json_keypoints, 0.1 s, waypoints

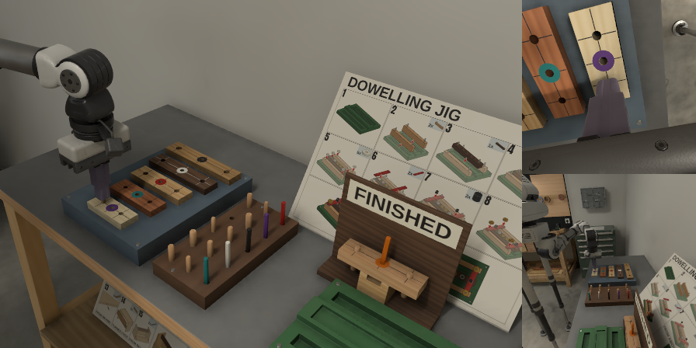R 530 -57 47, 0 1 -100, -99 11 0, 0. Base. Camera 44 -669 571, 73 43 -54, 53 -84 5
{"arm": {"points": [529.3, -57.7, 167.4, 539.5, -58.2, 47.4, 519.7, -55.9, 47.4]}, "base": [0.0, 0.0, 0.000]}

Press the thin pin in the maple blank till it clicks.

{"arm": {"points": [531.0, -57.8, 165.4, 539.7, -58.2, 45.3, 519.5, -56.0, 45.5]}, "base": [0.0, 0.1, 0.000]}
